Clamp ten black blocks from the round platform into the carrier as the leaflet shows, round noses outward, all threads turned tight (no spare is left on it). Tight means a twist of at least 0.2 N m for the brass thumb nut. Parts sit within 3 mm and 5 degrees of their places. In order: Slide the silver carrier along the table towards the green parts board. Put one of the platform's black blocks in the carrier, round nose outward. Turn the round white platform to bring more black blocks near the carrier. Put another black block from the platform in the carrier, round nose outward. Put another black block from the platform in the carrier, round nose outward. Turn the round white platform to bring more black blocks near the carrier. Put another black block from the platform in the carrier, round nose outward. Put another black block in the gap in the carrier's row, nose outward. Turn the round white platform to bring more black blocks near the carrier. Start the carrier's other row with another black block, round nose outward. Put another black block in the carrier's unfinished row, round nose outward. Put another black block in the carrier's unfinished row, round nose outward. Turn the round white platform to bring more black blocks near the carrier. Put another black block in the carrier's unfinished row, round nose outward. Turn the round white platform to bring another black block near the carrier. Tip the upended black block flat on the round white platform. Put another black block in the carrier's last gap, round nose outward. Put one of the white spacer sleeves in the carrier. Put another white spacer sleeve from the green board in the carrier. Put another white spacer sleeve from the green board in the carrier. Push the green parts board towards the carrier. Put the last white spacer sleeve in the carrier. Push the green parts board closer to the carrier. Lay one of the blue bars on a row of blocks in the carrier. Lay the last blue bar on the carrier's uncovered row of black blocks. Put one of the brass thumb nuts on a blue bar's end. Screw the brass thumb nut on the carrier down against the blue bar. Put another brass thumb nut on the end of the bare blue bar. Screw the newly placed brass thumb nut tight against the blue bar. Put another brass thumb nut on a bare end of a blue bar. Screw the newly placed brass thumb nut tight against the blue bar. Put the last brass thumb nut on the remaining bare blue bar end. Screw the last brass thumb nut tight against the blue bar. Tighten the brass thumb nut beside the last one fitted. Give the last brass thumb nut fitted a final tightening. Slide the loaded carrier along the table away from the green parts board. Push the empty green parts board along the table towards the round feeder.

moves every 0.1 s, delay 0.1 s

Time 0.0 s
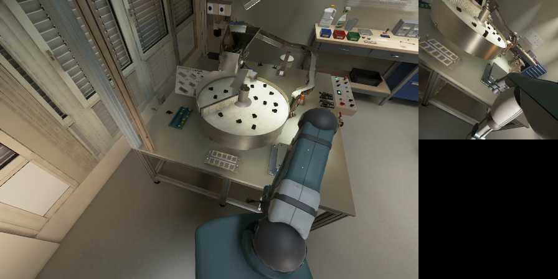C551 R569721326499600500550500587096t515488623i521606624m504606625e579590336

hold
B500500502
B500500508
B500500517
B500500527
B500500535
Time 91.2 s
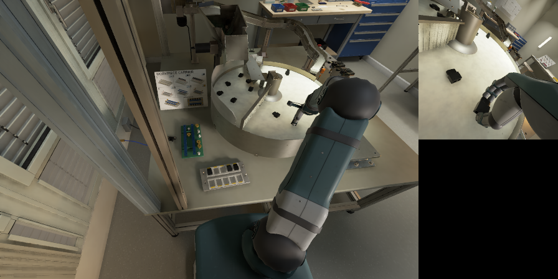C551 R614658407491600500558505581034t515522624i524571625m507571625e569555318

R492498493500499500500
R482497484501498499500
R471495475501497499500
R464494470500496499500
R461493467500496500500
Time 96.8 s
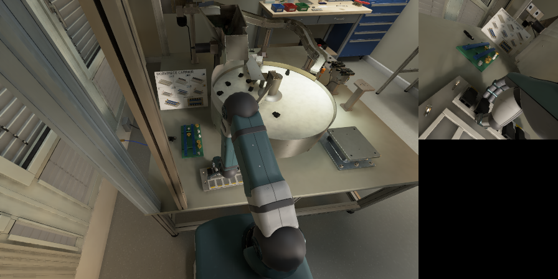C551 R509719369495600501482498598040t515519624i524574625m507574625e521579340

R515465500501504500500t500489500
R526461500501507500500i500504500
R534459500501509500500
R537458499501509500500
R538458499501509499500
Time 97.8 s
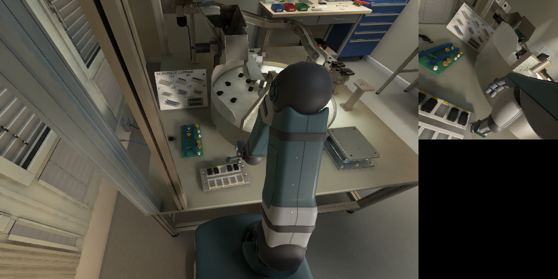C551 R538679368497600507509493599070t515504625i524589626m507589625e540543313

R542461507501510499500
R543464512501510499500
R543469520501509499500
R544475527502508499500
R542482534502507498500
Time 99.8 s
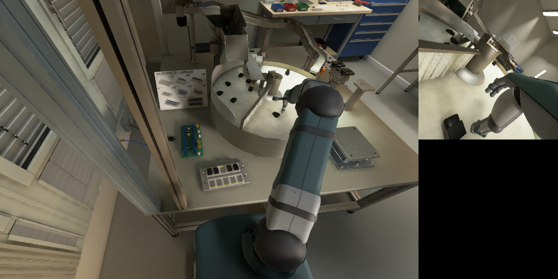C551 R608659439508598518538481590070t515504625i524589626m507589625e566569331

R500500501
R500500500
R500501500
R500506499
R499511498
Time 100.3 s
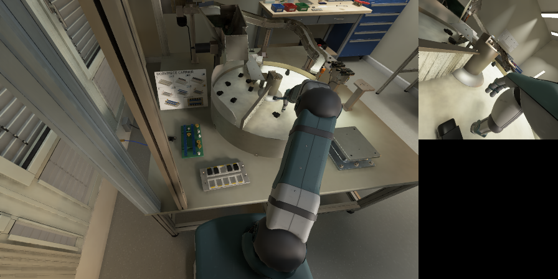C551 R608659440508598519538479590070t515504625i524589626m507589625e567570332

R498513497
R496512496
R494507491
R493502487
R491500486
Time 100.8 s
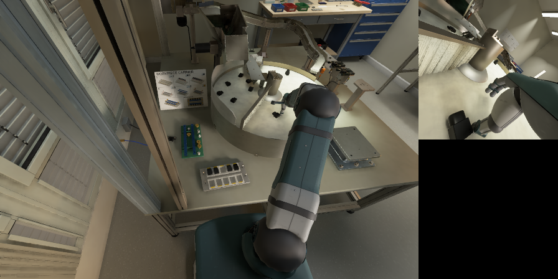C551 R607664438508598519538479590070t515504625i524589626m507589625e567570332

R489499487500499500500
R487500489
R487499491500499500500
R493498494
R498495497
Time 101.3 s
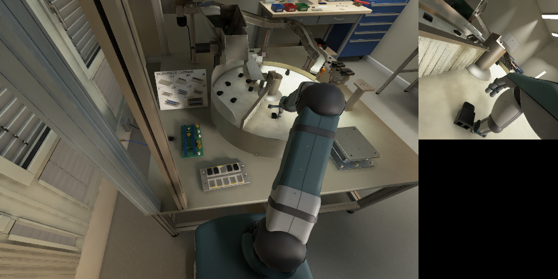C551 R601664432508598520536479591070t515504625i524589626m507589625e564565329

R500490498498500500500
R499485499497499501500
R495487498495499501500
R491494497492498502500
R487499496488497503500
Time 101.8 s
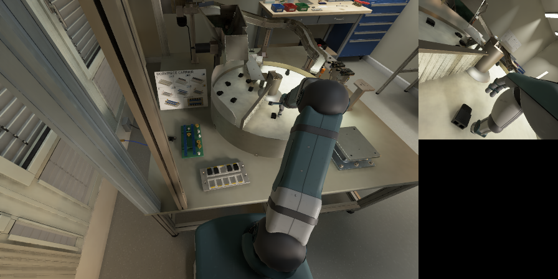C551 R600659431507598516536483592070t515504625i524589626m507589625e563561327

R485499495486496504500
R487499496488497503500
R491499497491498502500
R495500498
hold
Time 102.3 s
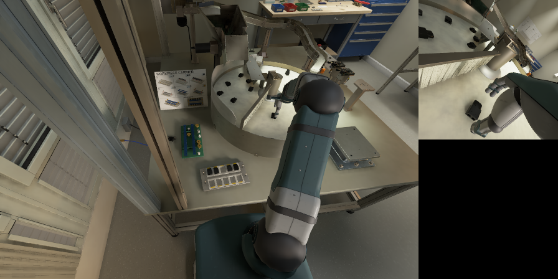C551 R593658428501600496531503595070t515504625i524589626m507589625e561562328

R499500500500500500500
hold
R500501501t500506500i500495500m500495500
R500508501t500510500i500490500
R500515501t500504500i500496500m500495500
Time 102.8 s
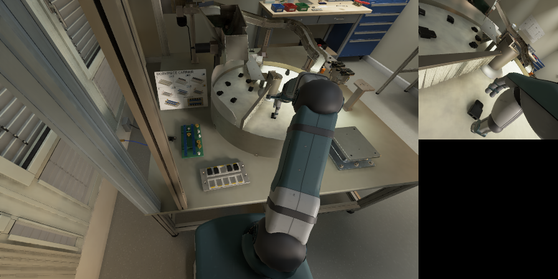C551 R593659428501600495531505595065t515507625i524587626m507587625e561562329

R501518500t500504500i500496500m500495500
R501516500t500503500i500497500m500495500
R500509500t500501500i500498500m500499500
Rt500506499i500496499m500498499
Rt500501500i500499500m500499500
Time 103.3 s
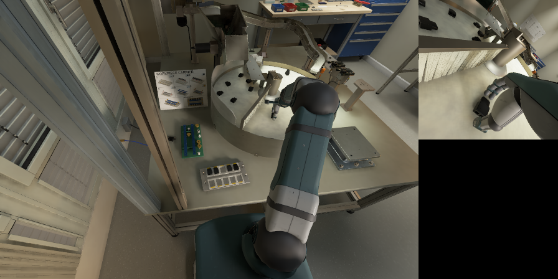C551 R593666428501600495531505595053t515513625i524580626m507581625e562566331

Rt500505500i500497500m500496500
Rt500504500i500494500m500495500
Rt500511500i500488500m500488500
Rt500504500i500496500m500494500
Rt500504500i500499500m500498500
Rt501507498i499498499m500499499
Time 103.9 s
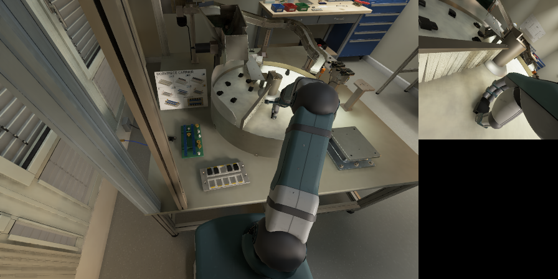C551 R593666428501600495531505595035t515521625i524571626m507572625e562566331

Rt501510498i499496499m500498499
R500499500m500497499
R500493500t500509499i500493499m500495499
R500485500
R500482500
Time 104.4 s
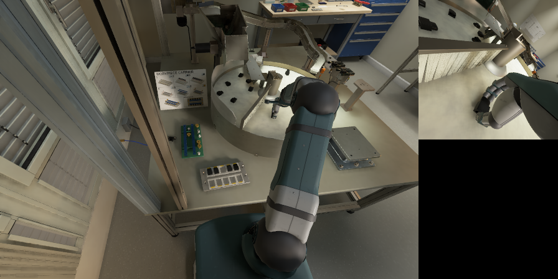C551 R593665428501600495531505595034t515523624i524572625m507573625e562565331

R500483500t501510498
R500490500
hold
hold
hold
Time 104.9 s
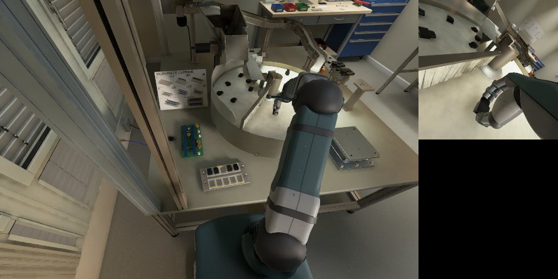C551 R593658428501600495531505595034t515523624i524571625m507572625e561562329

R493497490500499500500
R484494479500498500500
R474490468500498500500
R469489462500497500500
R467488458500497500500
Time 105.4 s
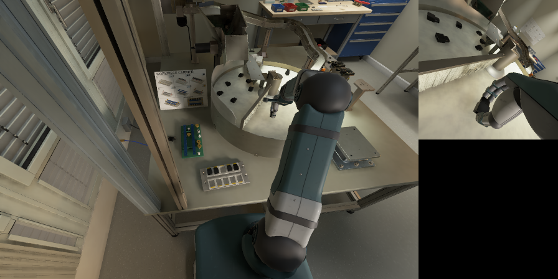C551 R585656418501600496528504596034t515523624i524571625m507572625e558555323

R466489457500496500500
R464491457500496500500
R463495457500496501500
R462501458500495501500
R462506459500494500500
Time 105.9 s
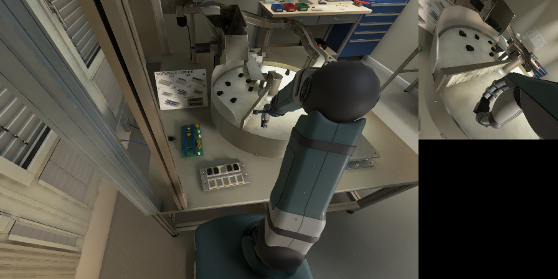C551 R567651396501600497521502598034t515523624i524571625m507572625e549540306

R462512460500494500500
R462517461500494501500
R463522463501494501500
R464527465501493501500
R465532469501493501500t502510498i499495499
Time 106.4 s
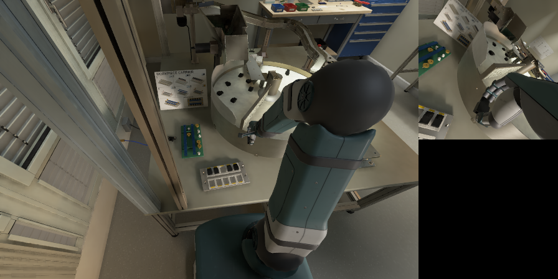C551 R548660375501600500510500600034t515523624i524571625m507572625e543535296

R467537473501493501500
R468541478501492501500
R470545484501493501500
R473548494501493501500
R475550503500494501500
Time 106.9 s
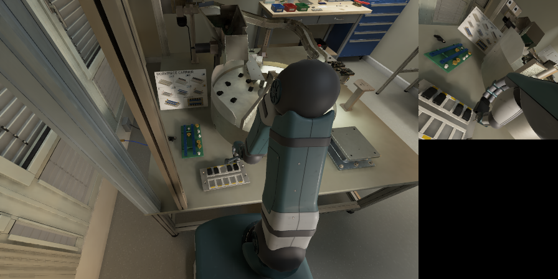C551 R532681364500600502497498600034t516523624i524571625m507572625e538542310

R477551510500495501500
R479550512501496501500
R482548512501496501500
R486544511501497501500
R491536507
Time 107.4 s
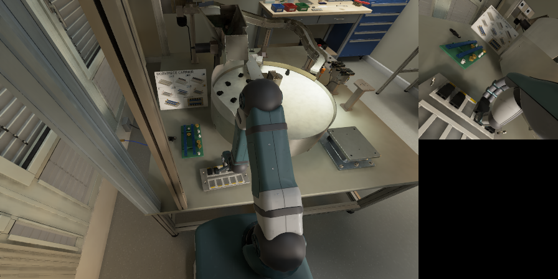C551 R521707369499600502488498599034t516523624i524571625m507572625e530565334

R496526503501499500500
R498513501
R499504501
R500500500
hold
R500500500
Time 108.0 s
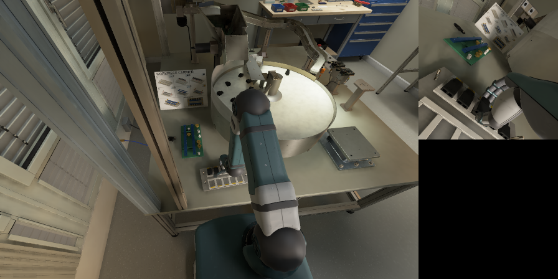C551 R520717370499600503487497599034t516523624i524571625m507572625e528577341

R500502501500499500500
R499504502500499499500
R499504501
R500504500
R501503500501500500500
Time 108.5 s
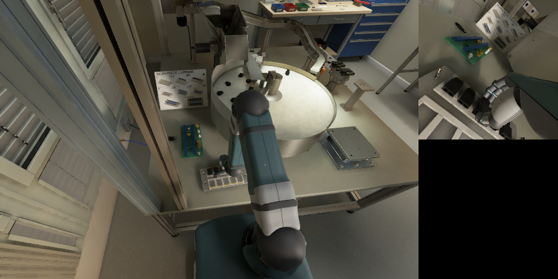C551 R519718371500600503486497599034t516523624i524571625m507572625e527578341

R502502501
R502502500
hold
R501501500
hold
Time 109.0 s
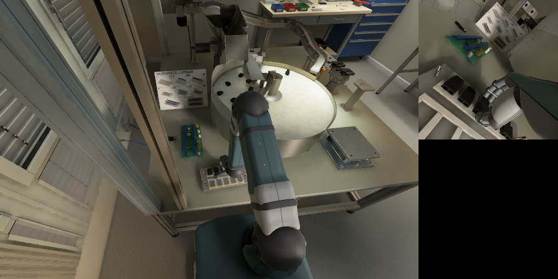C551 R520719371500600504486496599034t516523624i524571625m507572625e528579342

R501501500
R500501499
hold
R500501500t499509498i499494499
hold
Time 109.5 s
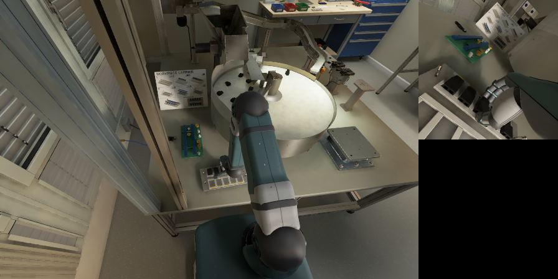C551 R520719371500600504486496599034t516523624i524571625m507572625e528579342

hold
Rt500507499i500495499m499497499
R500500500t500502500i500498500m500499500
R500499500t500499500i500501500m500501500
R501497500500500500500t500497500i500504500m500503500
R501488500t500495500i500506500m500505500
R500476501t500483500i500516500m500516500
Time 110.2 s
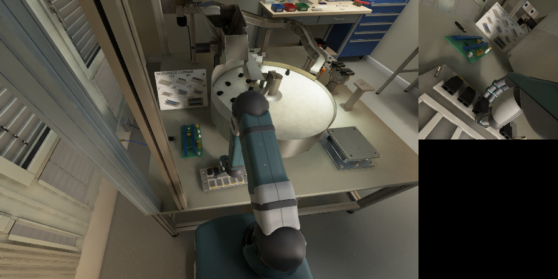C551 R520718371500600504486496599038t515520624i524574626m507574625e528579342

R500462503i500515500
R501453505
R502448507500501500500
R502447508i500501500
R502447508500501500500
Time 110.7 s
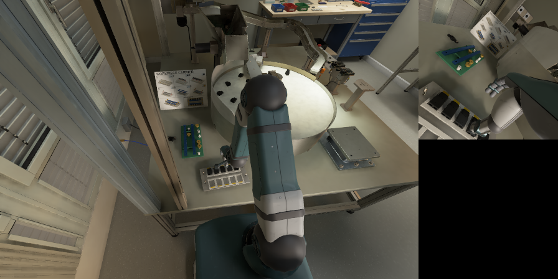C551 R520696373500600504487496599070t515504624i524590626m507589625e530560330

R502448508
R502448508500501500500
R502447508
R502447509501501500500
R502447509
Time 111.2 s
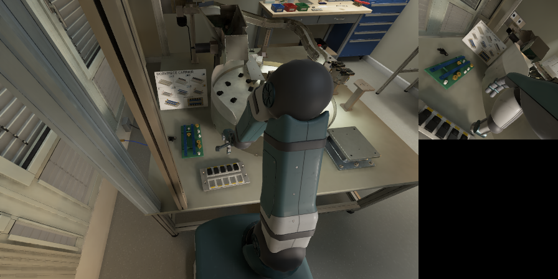C551 R521668377500600505488495599071t515504624i524590626m507589625e533540307

R502448509
R502448511500501500500
R503449517
R505452522501502500500
R506458530502502500500
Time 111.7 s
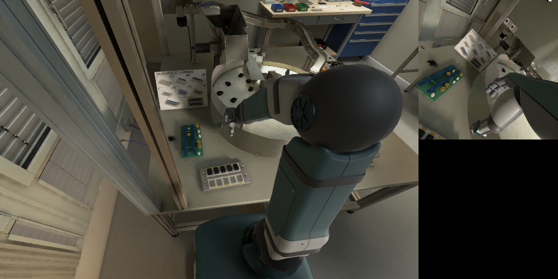C551 R523640384500600506490494599071t515504624i524590626m507589625e536532288

R507464536502502500500
R509473543502503500500
R510481548503503500500
R511488551503503500500
R511494551503503500500
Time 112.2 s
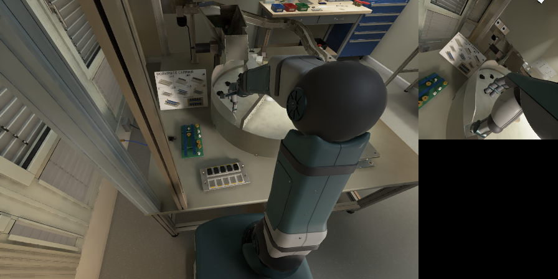C551 R527625406500600510494490599071t515504624i524590626m507589625e537533292

R511499552504503500500
R511503552504502500500
R511507552504502500500
R511512551504502500500
R510519549504502500500
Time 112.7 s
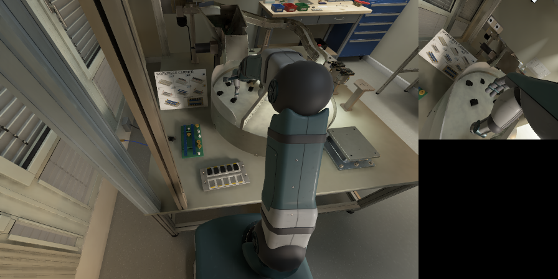C551 R533625433500599514499486599071t515504624i524590626m507589625e538544313

R509525546504502500500
R509532542
R508537538503501500500
R507540532503501500500
R506540526503501500500
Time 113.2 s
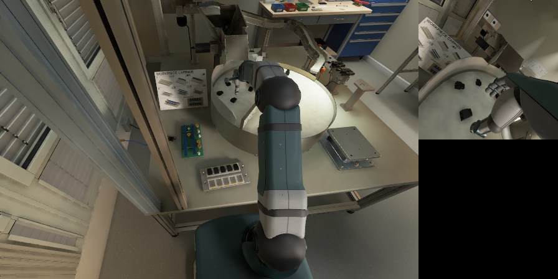C551 R538640456500598518501482598071t515504624i524590626m507589625e539563333

R504534519503501500500
R502526513
R501515506
hold
R500500500
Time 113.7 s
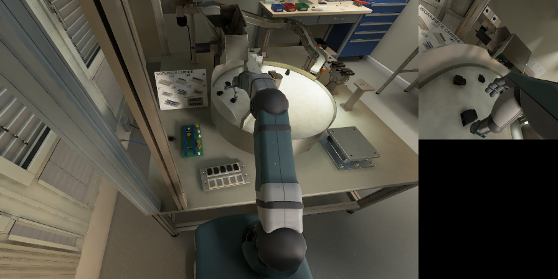C551 R539654463500598520502480598071t515504624i524590626m507589625e540577341

hold
R499501502
R494504510500499500500
R487508519500498500500
R483512525500498500500
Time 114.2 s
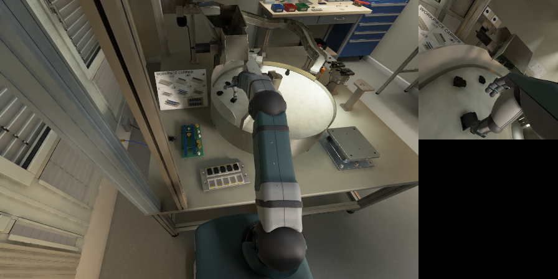C551 R537654466500598521501479598071t515504624i524590626m507589625e540579343

R483514526501498500500
R488517517501498500500
R494519507
R501513498
R505506492501501500500
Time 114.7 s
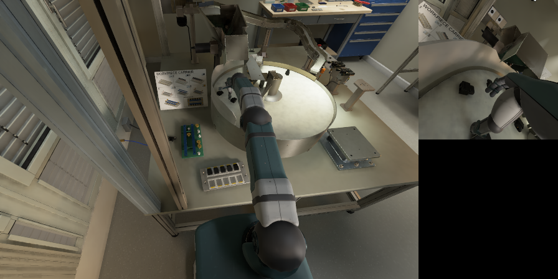C551 R532663475500598521498479598071t515504624i524590626m507589625e537600349

R508501487
R509500484500501500500
R511500484499502500500
R513500487
R515500490500502500500
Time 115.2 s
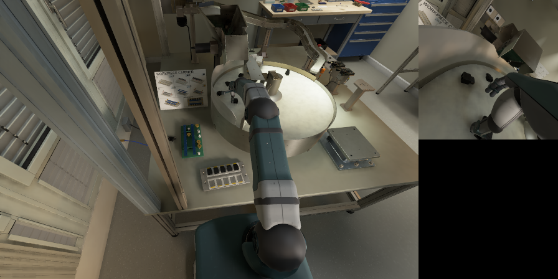C551 R536664468500598521501479598071t515504624i524590626m507589625e539588346

R517500492500503500500
R518500495
R518500498500503500500
R519500501500503500500
R519500504
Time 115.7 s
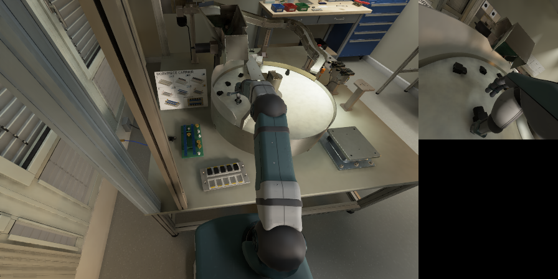C551 R545664465501598521506479598071t515504624i524590626m507589625e542583344

R517500507500502500500
R516500510500502500500
R515500512500502500500
R512500514
R508500516500501500500
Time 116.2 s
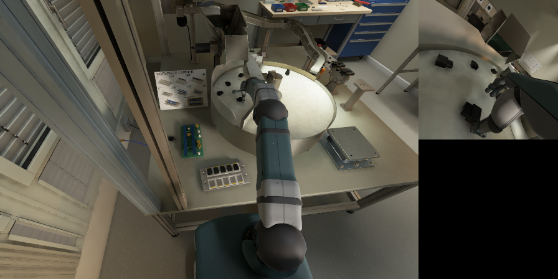C551 R554664470502598521509479597071t515504624i524590626m507589625e546590346

R506500516
R505498510
R504495503
R501488499500500500500
R497483497499499500500
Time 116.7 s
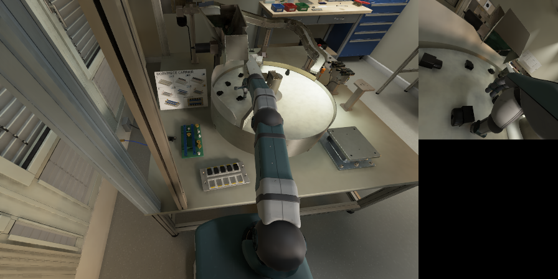C551 R556663474502598520510479597071t515504624i524590626m507589625e547601349

R490488490495497498500
R484495484492495497500
R482499484491494497500
R485500487492495498500
R492499492495497499500
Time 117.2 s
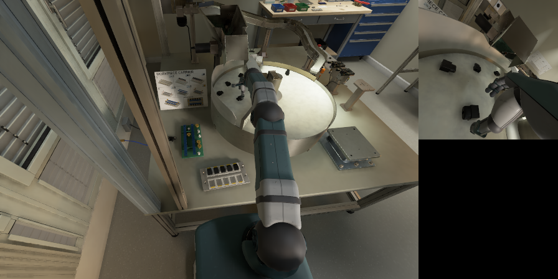C551 R550659468505599510502490599071t515504624i524590626m507589625e545593347

hold
hold
R499500500500500500500
hold
R500500500
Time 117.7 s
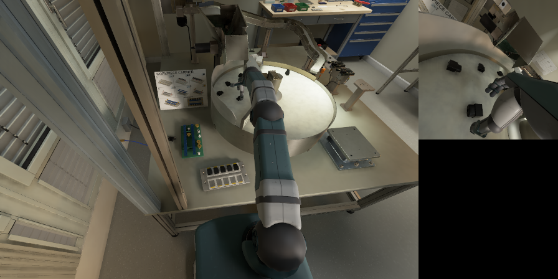C551 R548658467505600507500493600071t515504624i524590626m507589625e544592347

R501499499
R503492491501501500500
R505482482
R507472470502502500500
R509466463503502500500
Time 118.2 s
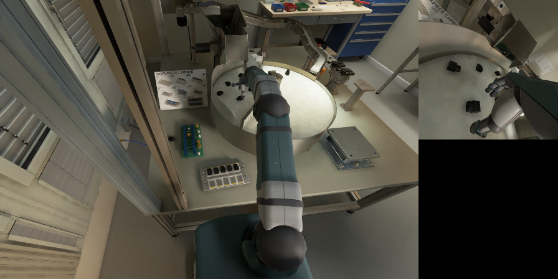C551 R550654462505599509501491600071t515504624i524590626m507589625e544583344

R511464458503503500500
R512466456503503501500
R513471454503504501500
R516477451504504501500
R518484449505505500500
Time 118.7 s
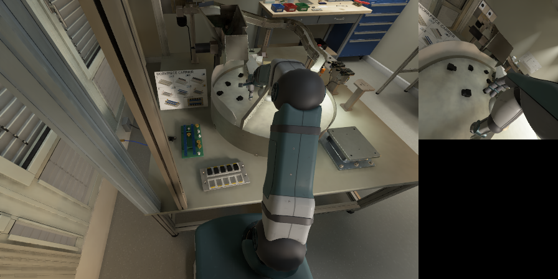C551 R556637439505599516507483598071t515504624i524590626m507589625e545554325

R518492448506505501500
R519504449506506501500
R519515453506506501500
R518528465505505500500
R516539478505505500500
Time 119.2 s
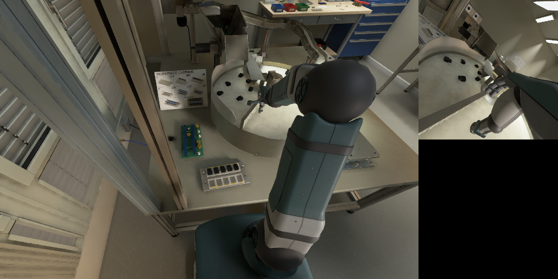C551 R564637414506596528518471594071t515504624i524590626m507589625e546539305

R515547487504504500500
R512548492503503500500
R508541495502502500500
R504532498
R502524499
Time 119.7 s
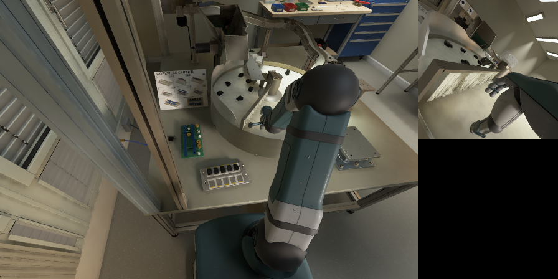C551 R570660408508594533523466591071t515504624i524590626m507589625e551546315

R505517499500501500500
R515509495500503500500
R527509492500505500500t498499500
R540508490500507499500t495497500
R548508489501509499500t494498500
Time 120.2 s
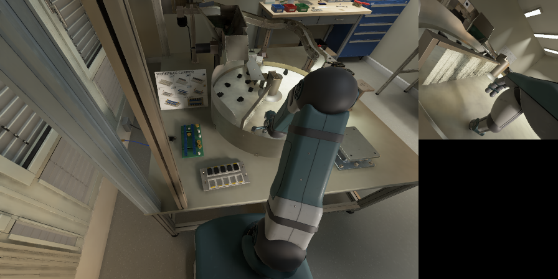C551 R578664406509594532528467590069t520506624i524590626m507589625e554549318

R552508491501510499500t493498500
R554508494501510499500t494498500
R555508497501509499500t495498500
R555509498501509498500
R555509501501509498500
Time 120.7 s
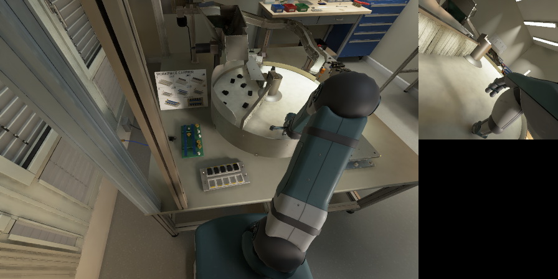C551 R604664402514595529543467584070t512505624i524590626m507589625e564550316

R554508504501508499500
R554508508502508499500t502496501
R553508510502507499500t503496501
R552508513501506499500t504496501
R551509517501505499500t504496500
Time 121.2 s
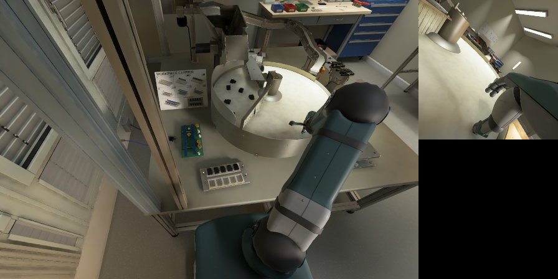C551 R631663405518595527554467577069t512506625i524590626m507589625e574557318

R550509520502504498500t504496500
R548509523502504498500t504497500
R546509526501503499500t505498500
R544510529501503499500
R542509532t505499500
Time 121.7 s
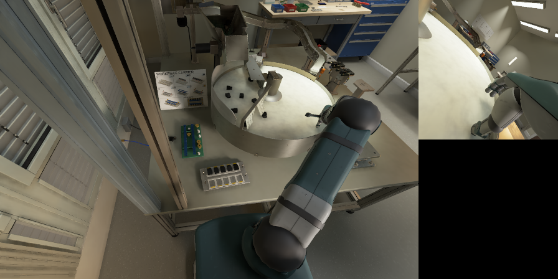C551 R655663416520595525559468574072t513503624i524590626m507589625e585571323

R538509533
R530509529t505500500
R520507522
R511500512t505499500
R504490505t506498500
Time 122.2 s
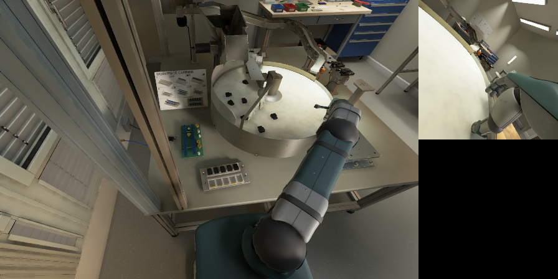C551 R670664429521595525560468573069t514505624i524590626m507589625e591593329

R502480501
R502475499502501499500t499500500
R501484499t496501500
R501494500
hold
